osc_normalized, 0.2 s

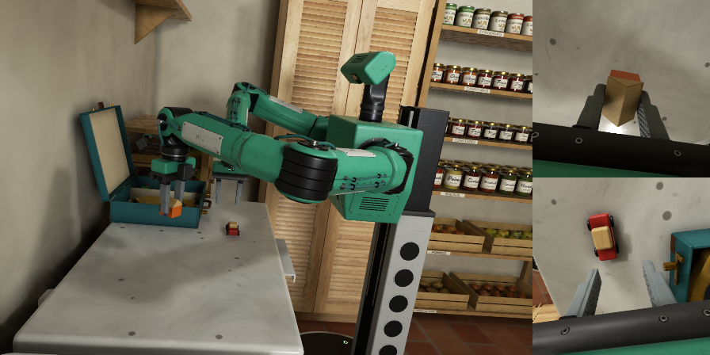R 483 39 98, 1 0 -100, 100 6 1, 50. L 623 286 150, 1 0 -100, -54 -84 0, 37. Base. Camera 499 1226 473, -11 -97 -24, -99 8 11

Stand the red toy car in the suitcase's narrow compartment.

[-0.084, 0.082, -0.105, -0.007, -0.002, 0.012, 0.09, 0.000, 0.000, 0.000, 0.000, 0.000, 0.000, 0.37, 0.000, 0.000, 0.000]
